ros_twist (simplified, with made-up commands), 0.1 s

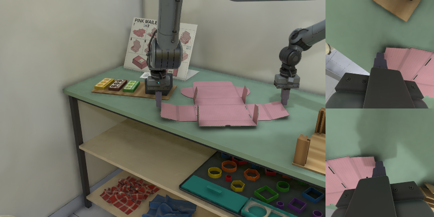R 419 -257 32, 0 -2 -100, -2 -100 2, 0. L 431 298 32, 0 2 -100, -1 -100 -2, 0. Base. Camera -955 296 686, 90 -1 -44, -2 -100 -2

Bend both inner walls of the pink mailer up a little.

right_twist: {linear: {x: 0.002, y: 0.032, z: 0.073}, angular: {x: 0.00, y: 0.00, z: 0.00}}
right_gripper: {position: 0.000}
left_twist: {linear: {x: 0.000, y: -0.033, z: 0.076}, angular: {x: 0.00, y: 0.00, z: 0.00}}
left_gripper: {position: 0.005}
cmd_vel: {linear: {x: 0.000, y: 0.000}, angular: {z: 0.00}}
